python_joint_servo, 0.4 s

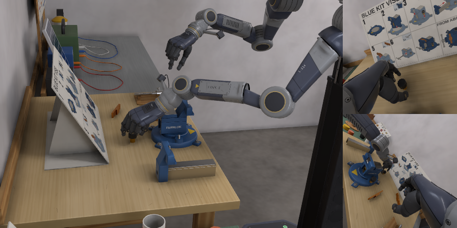R joints 91 46 -85 111 71 -56 -36, 472 -260 191, 33 8 -94, 71 63 30, 26, tips 15 18 124, 15 75 126, 6 44 74, -10 40 66, -22 39 60. L joints -11 41 -37 48 -15 -46 77, 660 -38 36, 25 -25 -93, -94 -28 -18, 32, tips 15 -14 125, 15 -79 126, 6 -44 74, -10 -40 66, -22 -39 60. Torso joints 680. Base. Camera 823 1211 692, -21 -88 -42, -98 21 4
right.servo_j([1.597, 0.806, -1.484, 1.931, 1.232, -0.982, -0.631])
right.gripper.move(0.026)
right.move_thumb(0.015, 0.018, 0.124)
right.move_index(0.015, 0.075, 0.126)
right.move_middle(0.006, 0.044, 0.074)
right.move_ring(-0.010, 0.040, 0.066)
right.move_little(-0.022, 0.039, 0.060)
left.servo_j([-0.193, 0.712, -0.642, 0.838, -0.267, -0.796, 1.345])
left.gripper.move(0.032)
left.move_thumb(0.015, -0.014, 0.125)
left.move_index(0.015, -0.079, 0.126)
left.move_middle(0.006, -0.044, 0.074)
left.move_ring(-0.010, -0.040, 0.066)
left.move_little(-0.022, -0.039, 0.060)
torso.move(0.680)
base.move(0.000, 0.000, 0.000)

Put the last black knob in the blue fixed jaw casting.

right.move_thumb(0.014, 0.018, 0.124)
right.move_little(-0.021, 0.039, 0.060)
left.servo_j([-0.194, 0.711, -0.641, 0.829, -0.272, -0.788, 1.352])
left.gripper.move(0.022)
left.move_thumb(0.015, -0.020, 0.125)
left.move_index(0.015, -0.070, 0.126)
left.move_little(-0.021, -0.039, 0.059)
